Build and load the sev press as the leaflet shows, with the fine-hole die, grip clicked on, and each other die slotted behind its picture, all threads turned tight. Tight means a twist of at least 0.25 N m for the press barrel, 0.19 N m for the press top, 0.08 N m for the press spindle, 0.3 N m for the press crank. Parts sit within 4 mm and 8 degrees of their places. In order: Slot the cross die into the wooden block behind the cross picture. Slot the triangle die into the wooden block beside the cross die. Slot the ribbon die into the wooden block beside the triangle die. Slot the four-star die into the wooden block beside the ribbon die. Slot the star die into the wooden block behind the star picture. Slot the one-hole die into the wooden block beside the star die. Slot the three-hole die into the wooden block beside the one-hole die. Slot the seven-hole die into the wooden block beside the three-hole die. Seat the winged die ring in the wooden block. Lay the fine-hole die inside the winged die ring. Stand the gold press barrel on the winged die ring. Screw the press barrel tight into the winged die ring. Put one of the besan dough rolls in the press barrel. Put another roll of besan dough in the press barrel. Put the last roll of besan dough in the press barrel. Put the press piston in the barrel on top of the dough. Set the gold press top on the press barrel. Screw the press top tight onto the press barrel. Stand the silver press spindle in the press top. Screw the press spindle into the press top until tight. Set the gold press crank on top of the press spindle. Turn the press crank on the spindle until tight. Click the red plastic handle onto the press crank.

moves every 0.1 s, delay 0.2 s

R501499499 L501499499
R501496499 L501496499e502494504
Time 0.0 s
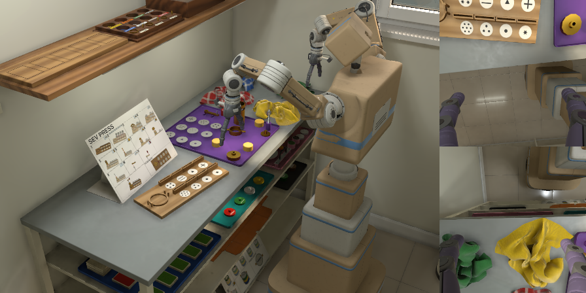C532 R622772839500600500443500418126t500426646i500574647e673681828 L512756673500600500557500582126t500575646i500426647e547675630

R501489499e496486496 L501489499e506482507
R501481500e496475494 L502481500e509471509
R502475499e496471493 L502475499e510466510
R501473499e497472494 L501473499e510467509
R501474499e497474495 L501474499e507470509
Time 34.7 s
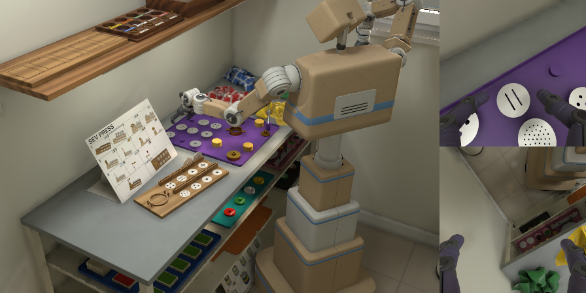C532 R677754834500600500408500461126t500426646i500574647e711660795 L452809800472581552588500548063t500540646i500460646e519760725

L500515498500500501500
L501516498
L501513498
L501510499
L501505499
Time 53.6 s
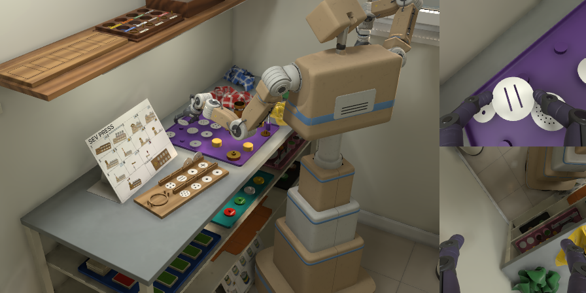C532 R677754834500600500408500461126t500426646i500574647e711660795 L456804785453573550588539527052t500535646i500466646e527773704

L505484439484531525500e498498443
L501485438483530525500
L497487438481530524500
L494487437480531525500
L492490438480530524500
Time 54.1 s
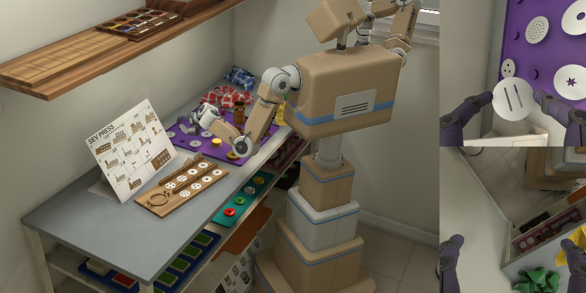C532 R677754834500600500408500461126t500426646i500574647e710660795 L458796752450565557558574466052t500535646i500466646e526771671

L492493438480529522500
L494497438481528520500
L497500438482526518500
L500503437482524517500
L503505438482523516500
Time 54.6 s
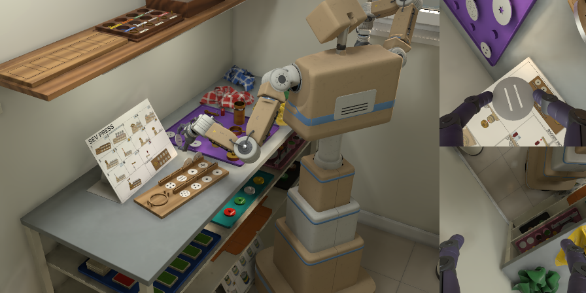C532 R677754834500600500408500461126t500426646i500574647e710660795 L454794719454567559497565424052t500535646i500466646e528755643

L506509440481525514500e512476476
L506511446481525513500e507485486
L503512465484522510500e500497498
L499512485488516506500e492501504
L496511498493509503500e489502506
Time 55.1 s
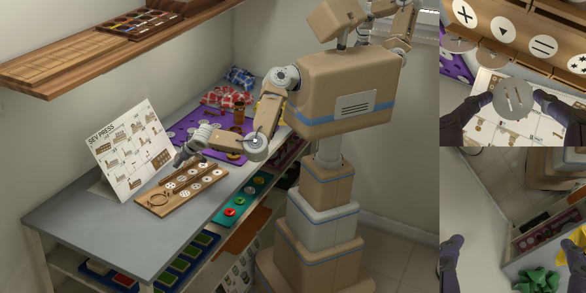C532 R677754834500600500408500461126t500426646i500574647e710660795 L456800691462574555449533421052t500535646i500466646e533746633

L495509503
L497505503
hold
hold
hold
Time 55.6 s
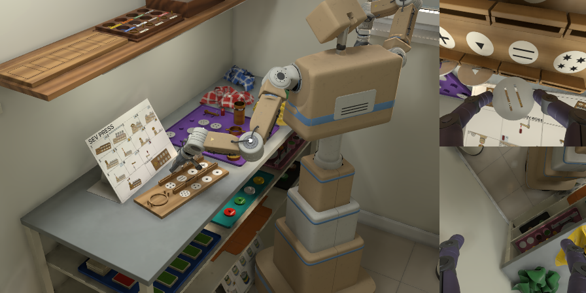C532 R676754834500600500408500461126t500426646i500574647e710660795 L454804691465577553442527423052t500535646i500466646e529747635

hold
hold
L501498500
L500498501
hold
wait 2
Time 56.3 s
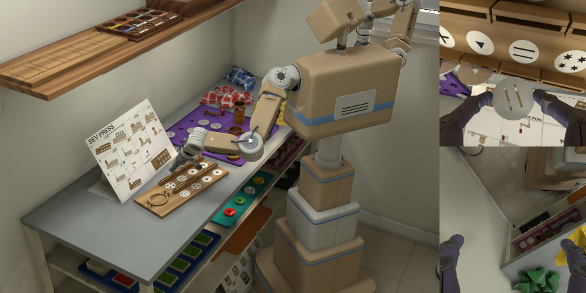C532 R677754834500600500408500461126t500426646i500574647e710660795 L454804691464577553442527423052t500535646i500466646e529747636

L500501500
L499503500500501500500
L498503502
L498501502
L499500501
hold
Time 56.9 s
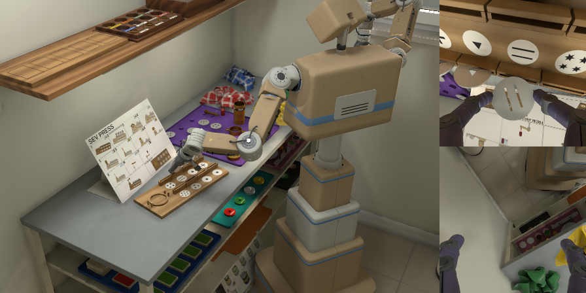C532 R676754834500600500408500461126t500426646i500574647e710660795 L453806692465577554441527423052t500535646i500466646e528747637

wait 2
L501498500
L500499501
L499500502
L498500502500500501500
L500501500502500503500
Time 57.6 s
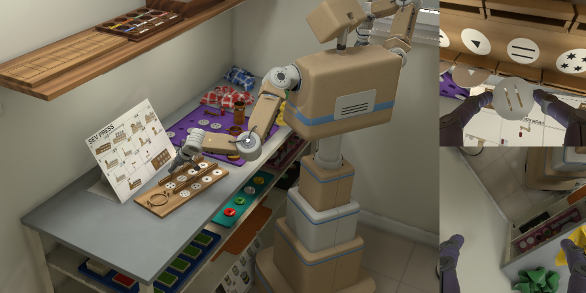C532 R677754834500600500408500461126t500426646i500574647e710660795 L452806693465577554441527423052t500535646i500466646e527748637

L502501498503500505500
L504501497505500507500
L505500497507500509500
L505501496508500510500
L504501496508500509500
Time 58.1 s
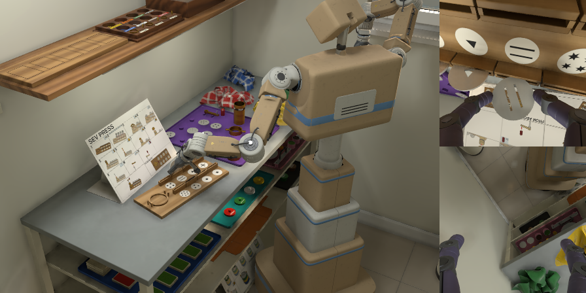C532 R677754834500600500408500461126t500426646i500574647e710660795 L453808692458569559439526426052t500535646i500466646e534752637

L503501497506500506500
L502500498503501504500
hold
L501499499501500501500
hold
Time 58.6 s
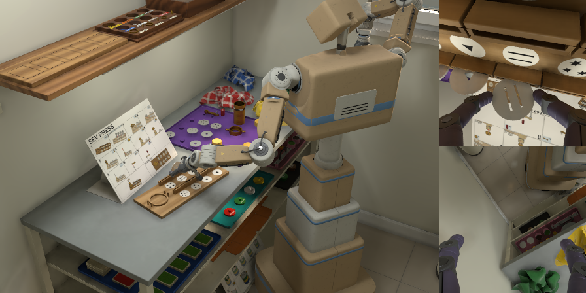C532 R677754834500600500408500461126t500426646i500574647e710660795 L453808692452559565435526428052t500535646i500466646e539755638

hold
Lt500493499i500510498
L501499500t500498500i500504500
Lt500501500i500499500
Lt500503500i500497500
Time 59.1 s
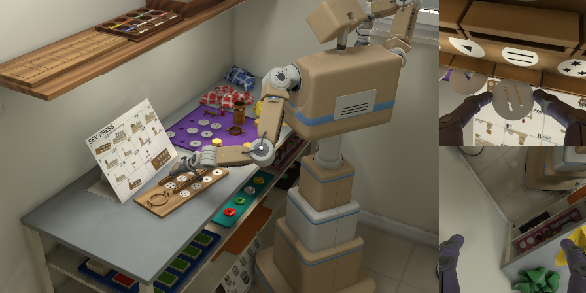C532 R677754834500600500408500461126t500426646i500574647e710660795 L453808692452558565435526428052t500535646i500466646e540755638

Lt500503500i500496500
hold
hold
Lt500501500
Li500499500
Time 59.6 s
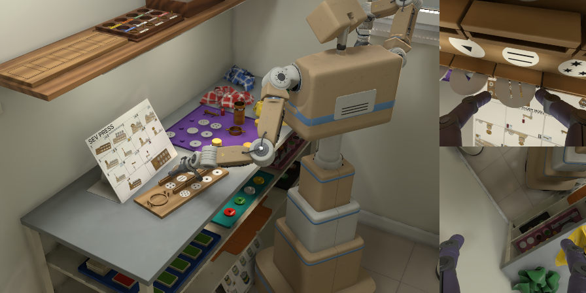C532 R677754834500600500408500461126t500426646i500574647e710660795 L453808692452558565435526428060t500539646i500462647e540755638

hold
hold
L501490499t500501500i500498500
L501482499
L502480499t500501500i500499500
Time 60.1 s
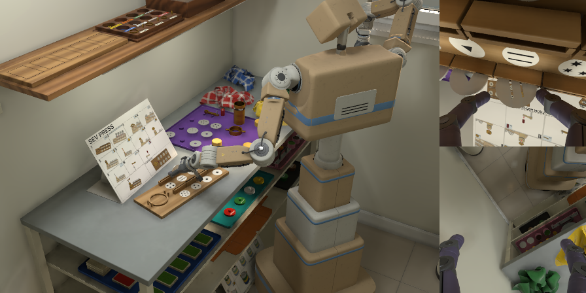C532 R677754834500600500408500461126t500426646i500574647e710660795 L453807692451558565435526428062t500539646i500461647e540755638

L501482500
L501488500
hold
hold
hold
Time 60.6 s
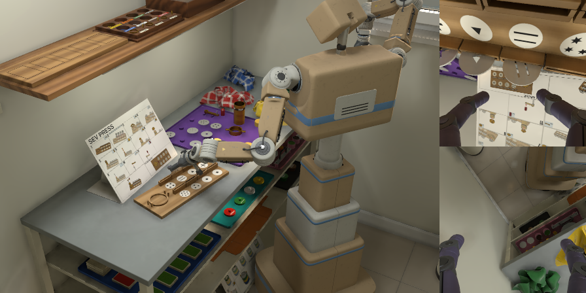C532 R677754834500600500408500461126t500426646i500574647e710660795 L453800692452559565435526428063t500540646i500460646e540752636

R501496499 L500496499
R501490499e499490499 L500490499e498483494
R501482499e498480499 L501481500e497469490
R501477499e498476499 L501476500500500500500e497465491
R502476499e499477499 L501476499e498467492
R502479499e499479500 L501479499e498469494
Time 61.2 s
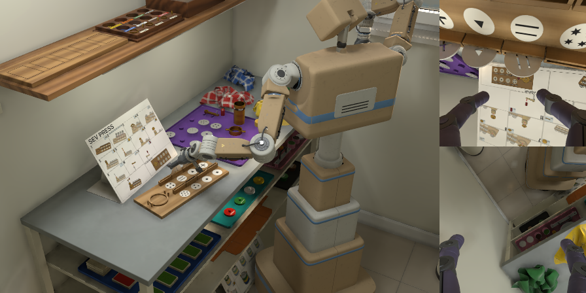C532 R676748834500600500408500461126t500426646i500574647e709653795 L453794692452559565435526428063t500540646i500460646e539742632

R501486499e499484501 L501486499e498476496
Re499492501 L501493499e498486497
hold
hold
hold
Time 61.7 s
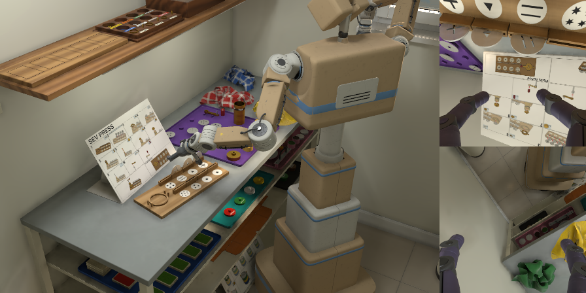C532 R677742834500600500408500461126t500426646i500574647e709646795 L453788692452559565435526428063t500540646i500460646e538732630

hold
L507500514504495492500e501513508
L512503530509489482500e500522515
L517504545512485476500
L520505553512483474500
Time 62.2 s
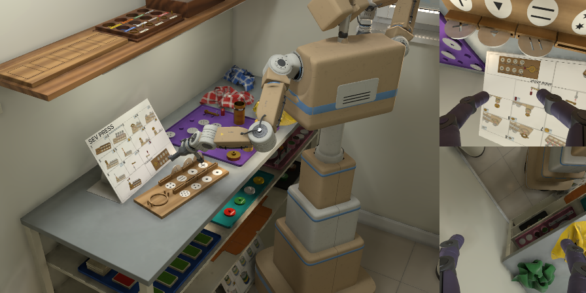C532 R677742834500600500408500461126t500426646i500574647e709646795 L456789698454561565446539426063t500540646i500460646e538737634

L522505559512483473500
L523505560512483472500e484519525
L523506559511482472500e483518528
L523507558510482473500
L523507559510482473500
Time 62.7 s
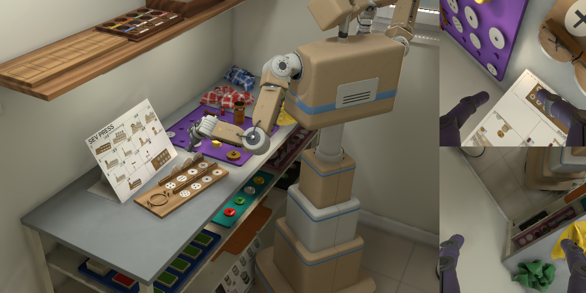C532 R677742834500600500408500461126t500426646i500574647e709646795 L467793729465567566498569428063t500540646i500460646e533748647

L523508558510482472500
L523508558509481471500
L523508557508481471500
L523507557507481471500
L523507558507480470500
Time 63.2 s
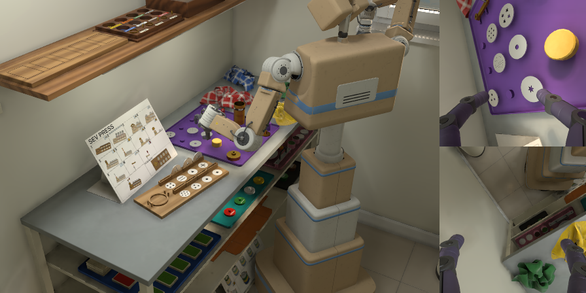C532 R677742834500600500408500461126t500426646i500574647e709646795 L480798761478571567556565449063t500540646i500460646e528759670

L523506558506480471500
R501499499 L523505558505481471500
L521507555504481469500
L519510549503481470500
L513515531501486477500
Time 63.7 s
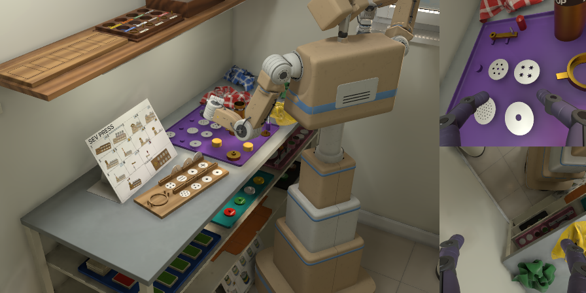C532 R677742834500600500408500461126t500426646i500574647e709646794 L492803793494572569596524483063t500540646i500460646e530762701

L506518513501491486500
L500512500501496494500
L499504497
hold
hold
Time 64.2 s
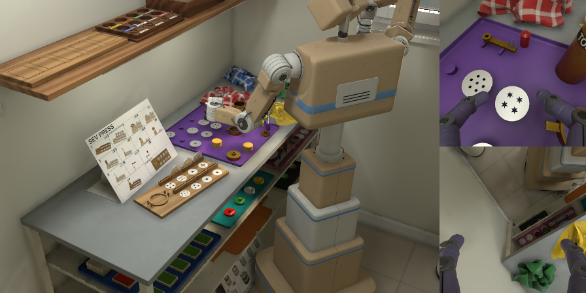C532 R677742834500600500408500461126t500426646i500574647e710646794 L496810802502572570600500498063t500540646i500460646e531761709

hold
hold
L500498498
L500498497
hold
hold
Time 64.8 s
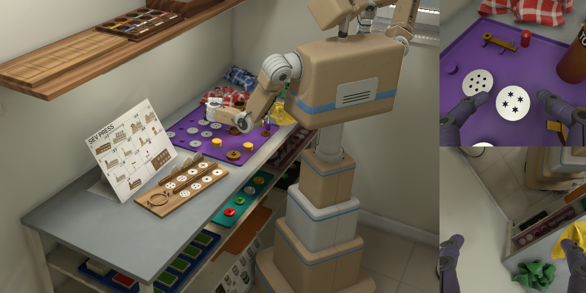C532 R677742834500600500408500461126t500426646i500574647e709646794 L496810801501572569600500498063t500540646i500460646e531761709

hold
L500504500
L499510500
L499514500
L499515500
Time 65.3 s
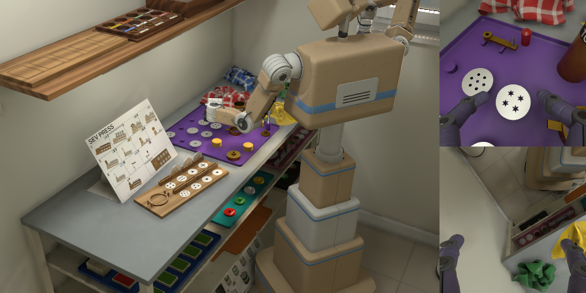C532 R677742834500600500408500461126t500426646i500574647e709646794 L495812801502572569600500498063t500540646i500460646e531760709

L500513499
L500510499500499500500
L501505499
hold
hold
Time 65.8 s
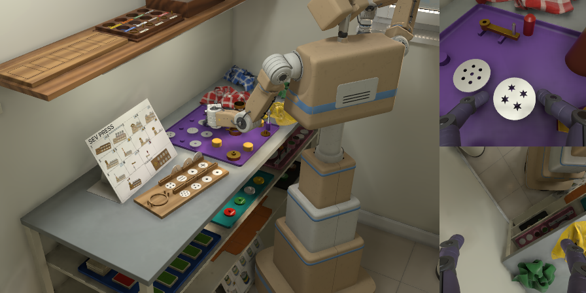C532 R677742834500600500408500461126t500426646i500574647e709646794 L495819802501572570600500498063t500540646i500460646e530760710

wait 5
L501498499t500495500i500505500
hold
Lt500495500i500505500
L501499499t500495500i500505500
Lt500500501i500505500
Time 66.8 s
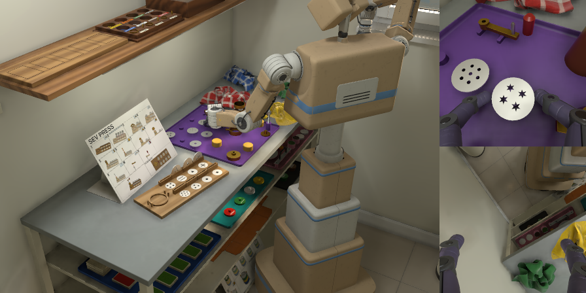C532 R677742834500600500408500461126t500426646i500574647e709646794 L495819802501572569600500498054t500536646i500465647e531760710

Lt500498500
Lt500494499i500509499
Lt500490497i500513497
L500496499t500490498
L500485499500502501500t500490498i500514497
L499473495499504504500
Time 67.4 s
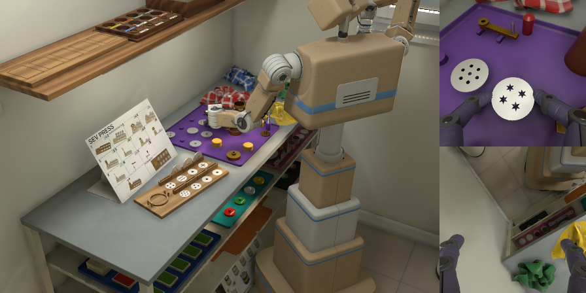C532 R677742834500600500408500461126t500426646i500574647e709646794 L495818802501572569600500498051t500534646i500466647e531760710

L492472479497512515500
L485476461495520525500
L480481448494522526500
L477485442495520522500
L476487441495519519500
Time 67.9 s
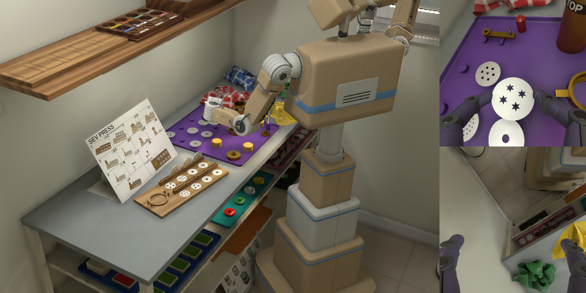C532 R677742834500600500408500461126t500426646i500574647e710646794 L488806785494576565590532471051t500534646i500466646e527761698

L476488441495518518500e482490460
L475488440494518518500e480483454
L475487441494517517500e479476449
L476486441495517516500e480469447
L477487441495517515500e487470452
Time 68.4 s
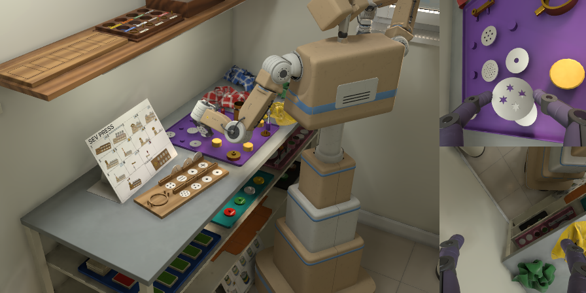C532 R677742834500600500408500461126t500426646i500574647e709646794 L476800756488579560564552444051t500534646i500466646e517754673

L478488442494517515500
L478489441494517515500
L479491442494516515500
L479492440493517515500
L480494439493518515500
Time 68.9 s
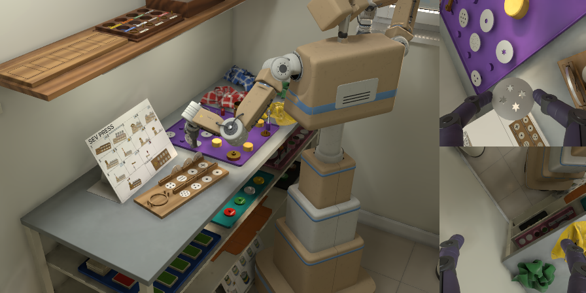C532 R677742834500600500408500461126t500426646i500574647e709646795 L463795725484581557527559424051t500534646i500466646e515740650

L480497439493518515500
L479499439492519517500e503481483
L480502440491520517500e500482487
L481507443490523518500
L481511448489525520500
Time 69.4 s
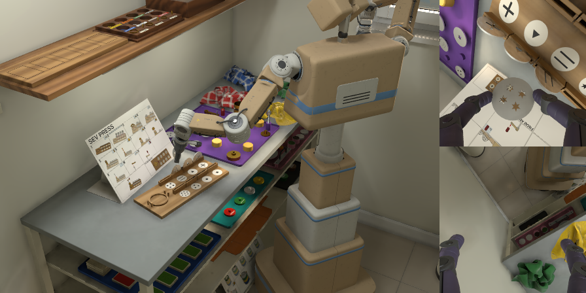C532 R676742834500600500408500461126t500426646i500574647e709646795 L452795692479583552482549415051t500534646i500466646e516728639

L485512466490523518500
L490513484491518514500
L493512497494509508500
L495510503
L497506503
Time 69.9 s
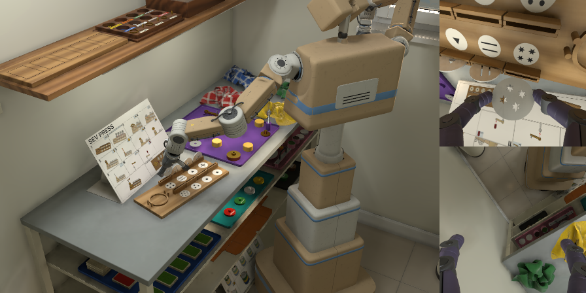C532 R676742834500600500408500461126t500426646i500574647e709646795 L444802677475584548442527423051t500534646i500466646e512722639

L500501501500500500500
hold
hold
hold
hold
hold
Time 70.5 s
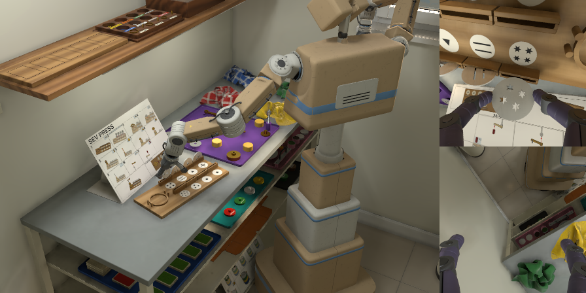C532 R676742834500600500408500461126t500426646i500574647e709646795 L443804678475584548442526423051t500534646i500466646e510723641

hold
L502499500
hold
L501498500
hold
L500499500
L498502502
L497503503
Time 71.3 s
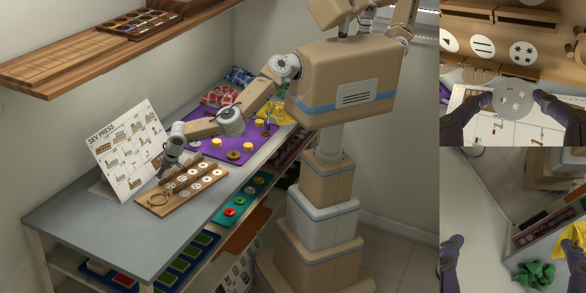C532 R676742834500600500408500461126t500426646i500574647e709646795 L442804678475584548442526423051t500534646i500466646e510723641

L497502502
L498500501
hold
hold
hold
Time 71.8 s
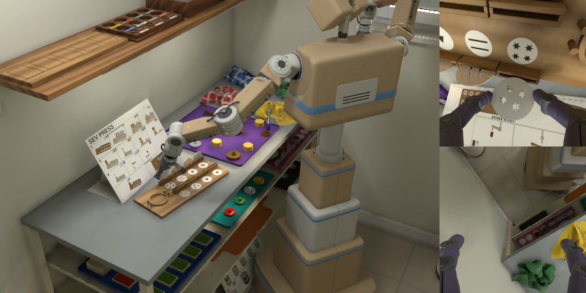C532 R676742834500600500408500461126t500426646i500574647e709646795 L441805680475584548442526423051t500534646i500466646e508724643

L501499500
L501501501
L500501502
L499501502
L501501500502500502500
L503500498503500504500
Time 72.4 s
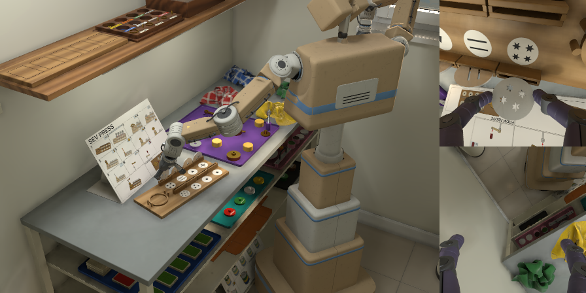C532 R676742834500600500408500461126t500426646i500574647e709646795 L440807681475584548442526423051t500534646i500466646e507724644

L504500496505500507500
L505500496507500509500
L505501496508500510500
L504501497507501509500
L503500498505501507500
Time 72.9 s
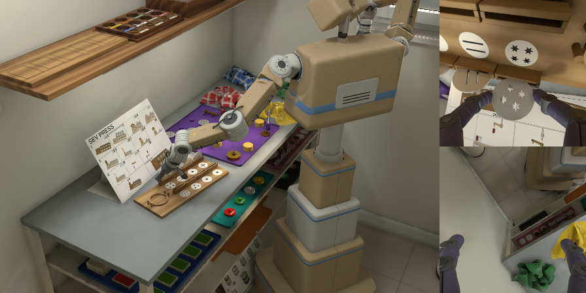C532 R677742834500600500408500461126t500426646i500574647e709646795 L441808679465575556438526426051t500534646i500466646e515729641

L502500499504500504500
hold
hold
L502498499500500501500
hold
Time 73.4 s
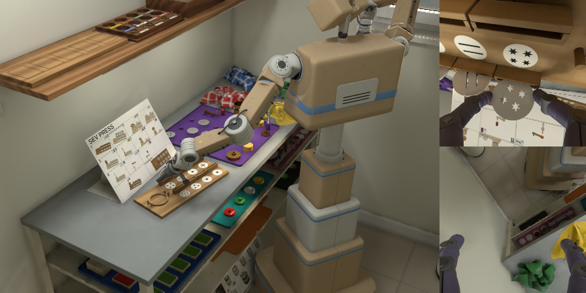C532 R676742834500600500408500461126t500426646i500574647e709646795 L442808679461569561436527428051t500534646i500466646e518732640

L501498499
Lt500492499i500511498
Lt500497500i500504500
Lt500501500i500499500
Lt500503500i500497500
